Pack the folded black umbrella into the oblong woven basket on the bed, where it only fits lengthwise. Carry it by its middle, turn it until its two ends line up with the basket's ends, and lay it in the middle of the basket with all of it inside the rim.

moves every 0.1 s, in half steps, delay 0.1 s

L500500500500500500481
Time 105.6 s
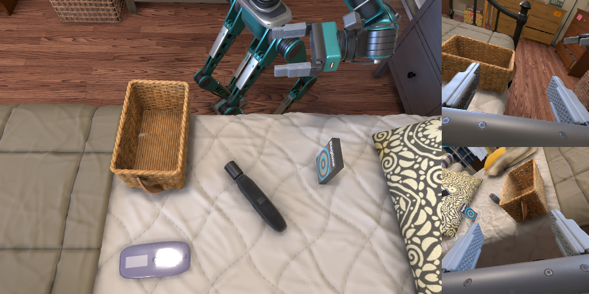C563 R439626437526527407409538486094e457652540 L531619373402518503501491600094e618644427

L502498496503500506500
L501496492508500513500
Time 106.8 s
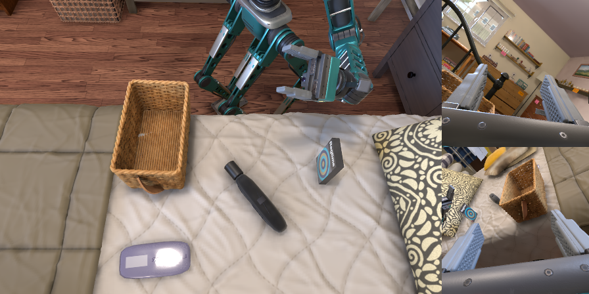C563 R439626437525527407409538486094e457652540 L534615356411457487513448585075e600659432

L507504451539480526500
L506508449539478522500
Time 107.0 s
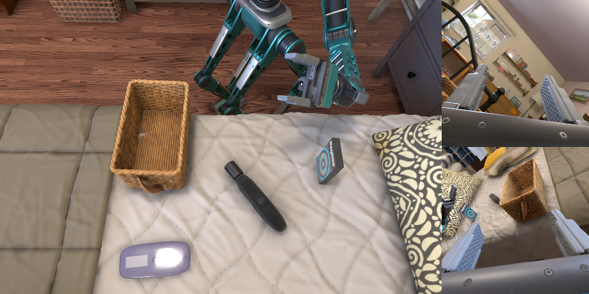C563 R439626437525527407409538486094e457652540 L535615351417450474514437577075e596660434

L504514445538476518500
L504518443538470514500
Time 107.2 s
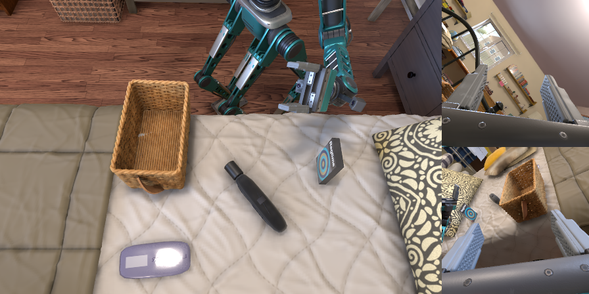C563 R439626437525527407409538486094e457652540 L536616346422449464513430570075e593661436

L499524442535466508500
L497528442532462500500
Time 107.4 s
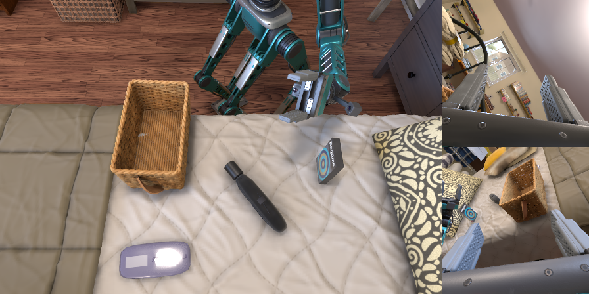C563 R439626437525527407409538486094e457652540 L536619338432452444509419558075e591662438

L495534442528458495500
L494538446521454488500
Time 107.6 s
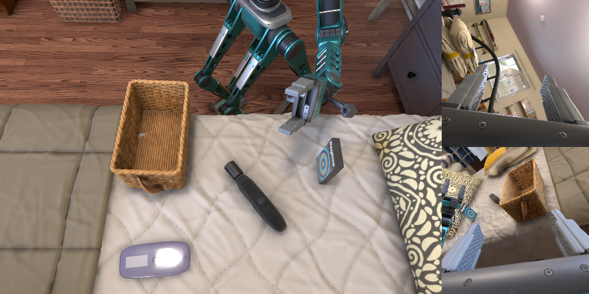C563 R439626437525527407409538486094e457652540 L535621333438458434503414551075e591662438

L491540453514454482500
L489540459509456477500
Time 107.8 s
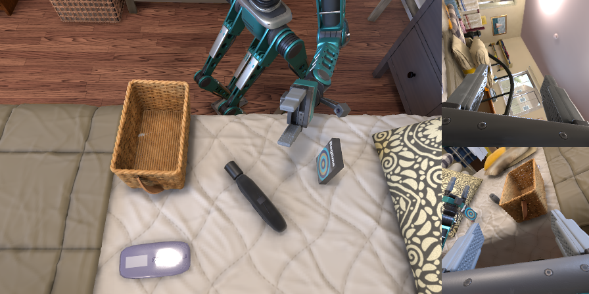C563 R439626437525527407409538486094e457652540 L534626326452468418488410542075e592662436

L488542463509456475500
L488544467511458473500
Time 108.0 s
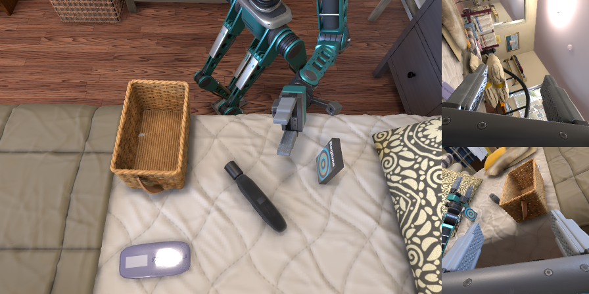C563 R439626437525527407409538486094e457652540 L533631322464474410473411536075e592662432

L487544473515462470500
L485546478521464469500
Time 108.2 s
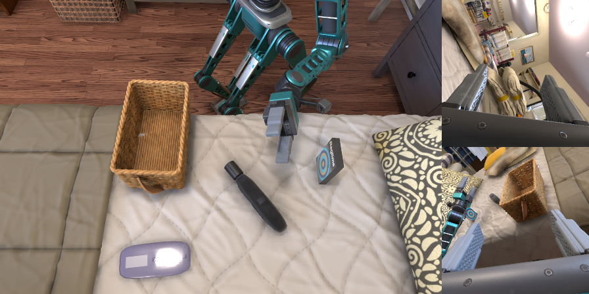C563 R439626437525527407409538486094e457652540 L531635319476482405459413527075e591663427

L488546479525464473500
L488544481527466475500
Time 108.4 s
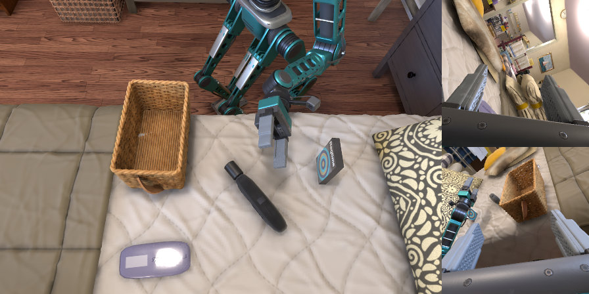C563 R439626437525527407409538486094e457652540 L530640316487492401446417514075e588664422

L488542485534468476500
L491540489538470480500
